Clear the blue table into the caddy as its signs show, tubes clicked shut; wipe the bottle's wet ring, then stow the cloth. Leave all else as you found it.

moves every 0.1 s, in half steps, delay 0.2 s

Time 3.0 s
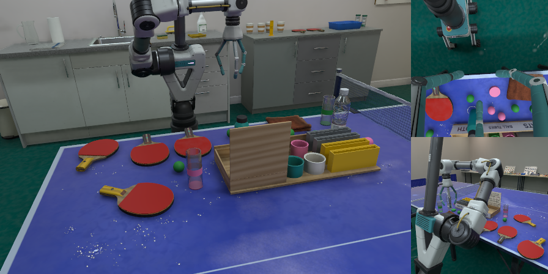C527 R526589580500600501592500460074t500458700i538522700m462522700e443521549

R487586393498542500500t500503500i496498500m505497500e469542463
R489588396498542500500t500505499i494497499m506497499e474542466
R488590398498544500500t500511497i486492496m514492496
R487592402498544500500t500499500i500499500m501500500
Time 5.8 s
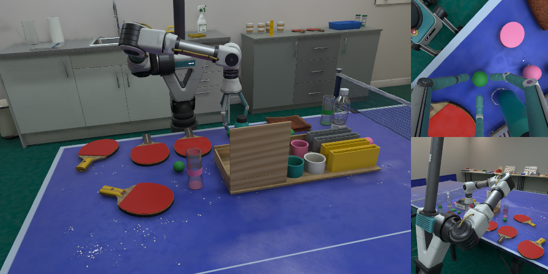C527 R522632539500600500547500412049t500469700i527515700m473516700e435541534

R502526502t500503500i497499500m502499500
R502518502t500509500i493496500m507496500
Rt500502499i497498499m503498499
Rt500506498i492495498m509495498
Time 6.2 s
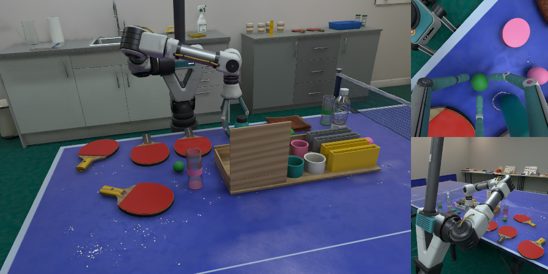C527 R522637539500600500547500412049t500469700i526515700m473516700e435543533

Rt500504500i497498500m503498500
Rt500503501
Rt500500501i497499499m503499499
Rt500504498i491495497m509495497
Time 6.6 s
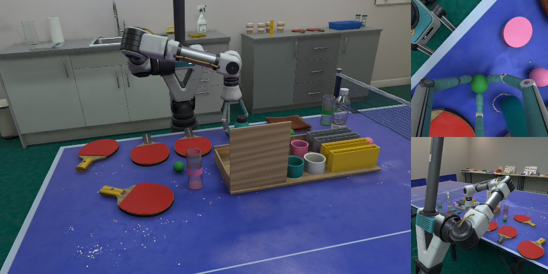C527 R522638539500600500547500412036t500476699i521512699m478512699e435543533

Rt500509496i487492495m514492495
Ri488493496m512493496
hold
R502496502t500507498
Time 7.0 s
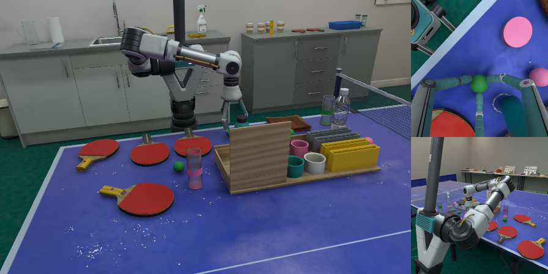C527 R522638539500600500547500412034t500476698i520511699m480511699e435543533

R502488502i488494497e496508497
R502476502e494506499
R502462502498500500500e491502502
R501452504e493494507
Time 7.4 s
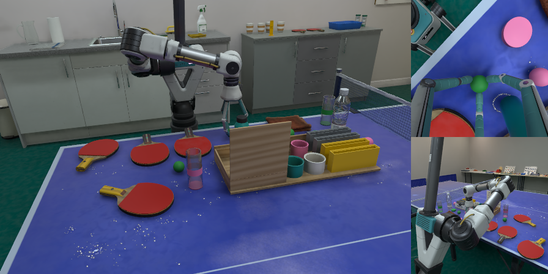C527 R522638539500600500547500412032t500477698i519511698m480511698e435544533

R501442504e492484511
R501434504e493480513
R500434502e493474515
R502436500e494470517
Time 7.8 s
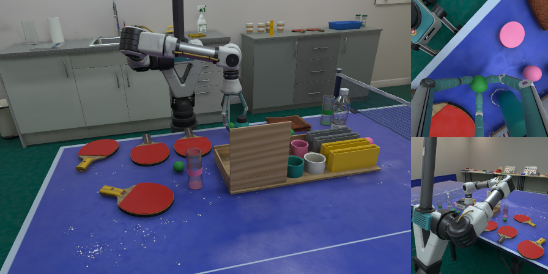C527 R522631539500600499547499412031t500477698i518510698m480511698e434542534

R502440502e496466518
R502448502e499468516
R502452502e499472514
R502454502e499472514
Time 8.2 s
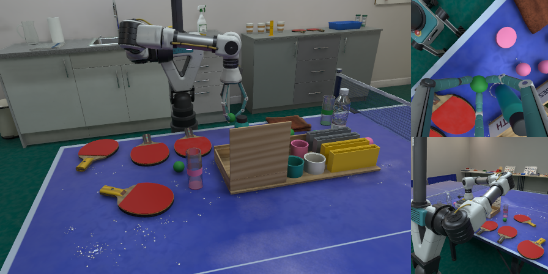C527 R522620539500600499547499412031t500477698i518510698m480510698e433536537

R502452502e499468516
R502446502e500460518
R502444502e498458518
R502442502e499460516
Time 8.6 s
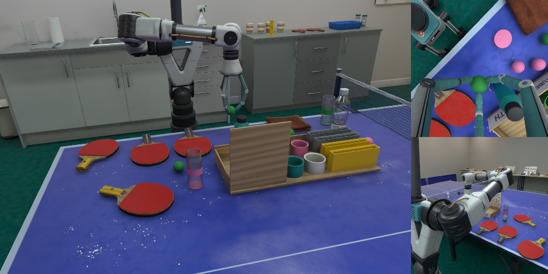C527 R522611539500600499547499412031t500477698i518510698m480510698e433529541

R502442502i491495497m512495497e501462515
R502444502e499460514
R502448502e501460515
R502444500e502460513
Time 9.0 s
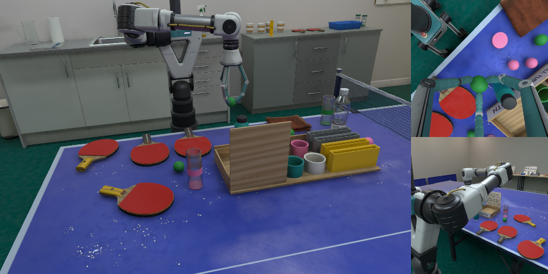C527 R522603539500600499547499412031t500477698i518510698m481510698e433523543

R502444500e502458513
R502442502e500456512
R500448502e500460510
R500452502e500464508
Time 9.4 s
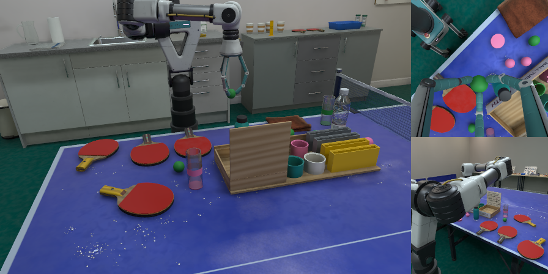C527 R522593539500600499547499412031t500477698i519510698m481511698e433514546

R502454502e501468506
R502450502e503464507
R502444502500500500500e503460507
R502444502e503458507
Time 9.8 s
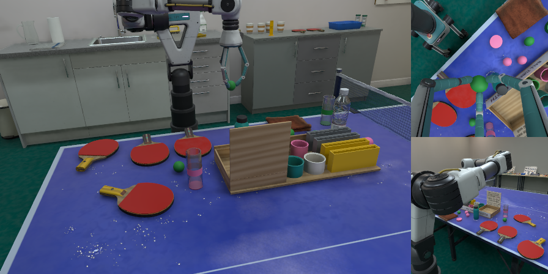C527 R522585539500600499547499412031t500477698i519510698m481511698e433508547

R502450502t500506499i489495497m510494497e501466504
R502460502e502470502
R502470502
hold
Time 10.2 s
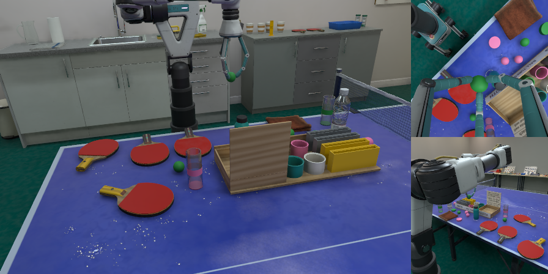C527 R522578539500600499547499412031t500477698i518510698m481511698e433503548

hold
hold
hold
R502496502 B503503502
